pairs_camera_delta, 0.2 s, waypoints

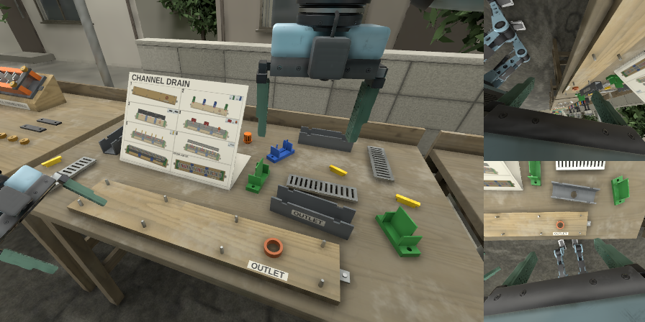R 89 -44 296, 0 81 58, 99 7 -10, 110. L -289 123 377, 71 57 41, 31 -77 55, 110. Base. Head 7 36. Camera 443, 0 -81 -58

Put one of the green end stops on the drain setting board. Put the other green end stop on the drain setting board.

R: position x=+0 y=+0 z=+1 | L: position x=+15 y=+7 z=+8 rotation rx=-4.0 ry=-0.8 rz=-0.6
